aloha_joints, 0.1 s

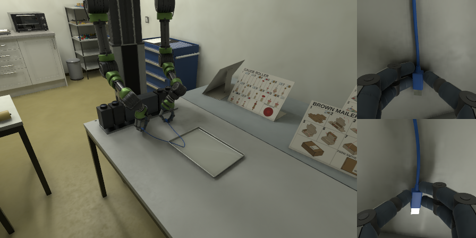R joints -2 4 79 37 -97 70, 450 -140 756, 0 0 -100, 38 -93 0, 8, tips 0 -14 145, 12 11 146, -12 11 146. L joints -14 -2 81 43 -84 82, 406 58 737, -2 -4 -100, -27 -96 4, 12, tips 0 18 146, 12 -11 147, -12 -12 147. Torso joints 689. Base. Camera 1477 -537 1479, -72 46 -51, 53 85 3
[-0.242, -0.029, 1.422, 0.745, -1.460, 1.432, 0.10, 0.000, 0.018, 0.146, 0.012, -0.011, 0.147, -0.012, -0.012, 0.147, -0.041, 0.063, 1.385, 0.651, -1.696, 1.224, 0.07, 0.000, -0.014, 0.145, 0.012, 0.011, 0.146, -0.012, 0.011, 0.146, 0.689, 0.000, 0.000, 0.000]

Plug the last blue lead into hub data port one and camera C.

[-0.247, -0.030, 1.418, 0.740, -1.455, 1.434, 0.08, 0.000, 0.018, 0.146, 0.012, -0.006, 0.147, -0.012, -0.014, 0.147, -0.040, 0.064, 1.385, 0.651, -1.697, 1.224, 0.00, 0.000, -0.003, 0.141, 0.012, 0.004, 0.143, -0.012, 0.002, 0.143, 0.689, 0.000, 0.000, 0.000]
